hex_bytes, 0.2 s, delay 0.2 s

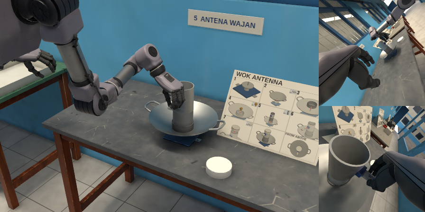R 44 656 1200, 0 100 -1, 90 0 -44, 17, tips 13 31 124, 22 63 125, 5 63 125, -12 62 122, -30 58 110. L -496 573 1351, 51 84 18, -86 50 11, 49, tips 15 -15 124, 23 -79 125, 5 -79 125, -14 -79 122, -35 -80 109. Base. Camera 1642, -1 49 87, 100 2 0

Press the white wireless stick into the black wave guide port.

7CA7FC800800800800F8D8008008008008008008008008008008008008008008008008008008008008007A2800800800800800800800800800800800800800800800805800802
